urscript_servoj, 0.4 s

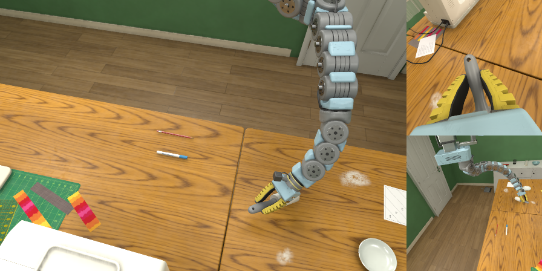R joints -45 31 26 -12 105 15 122, 749 -106 104, 25 -71 -66, -94 -34 0, 24. Torso joints 439. Base. Camera 1150 -344 1107, -58 5 -81, 9 100 0
servoj([-0.7862, 0.5351, 0.4466, -0.2163, 1.8293, 0.2664, 2.1269])
rq_move(189)
set_torso([0.439])
set_base([0.000, 0.000, 0.0000])

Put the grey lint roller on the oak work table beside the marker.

servoj([-0.7694, 0.5350, 0.4360, -0.2162, 1.8536, 0.2740, 2.1324])
rq_move(238)
set_base([0.000, 0.000, -0.0002])
